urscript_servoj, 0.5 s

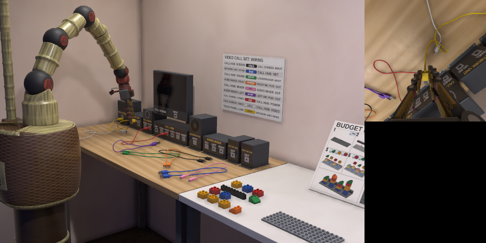R joints -17 31 19 91 -12 30 74, 662 165 907, 17 -6 -98, 73 68 9, 18. Torso joints 248. Base. Camera -860 -1936 1451, 66 72 -21, 74 -68 0
servoj([-0.3016, 0.5473, 0.3321, 1.5870, -0.2070, 0.5313, 1.2994])
rq_move(221)
set_torso([0.248])
set_base([0.000, 0.000, 0.0000])

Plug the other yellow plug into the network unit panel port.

servoj([-0.4985, 0.6494, 0.2784, 1.4449, -0.2258, 0.6282, 0.9222])
rq_move(255)
set_base([0.000, 0.000, -0.0003])
